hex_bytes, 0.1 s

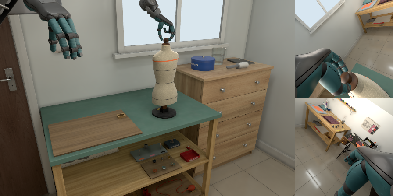R -210 96 559, 5 100 5, 75 0 -67, 96, tips 15 -12 123, 21 106 124, 4 106 125, -13 107 122. L 106 164 1319, 0 100 0, -100 0 1, 31, tips 15 -24 124, 24 -70 125, 6 -70 125, -10 -40 66. Base. Camera 649, 0 38 93, 100 1 0

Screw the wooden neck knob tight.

800800800800800800000800800800800800800800800800800800800800800800800800800BD28008008007FA81180080080F807800800800800800800
